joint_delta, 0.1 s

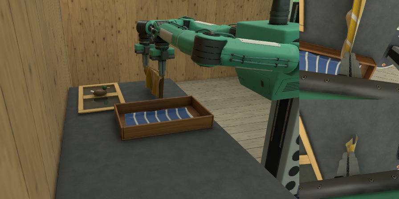R joints 104 71 -98 107 -84 94 -58, 528 -426 143, 0 1 -100, -100 -6 0, 3. L joints 98 -7 -87 79 97 -93 0, 507 -186 162, 0 0 -100, -100 -7 0, 2. Torso joints 531. Base. Camera 861 939 522, -23 -89 -39, -97 26 -2

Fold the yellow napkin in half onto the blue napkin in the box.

R515448522464519531429497 L518528516547520485607502 B500500500
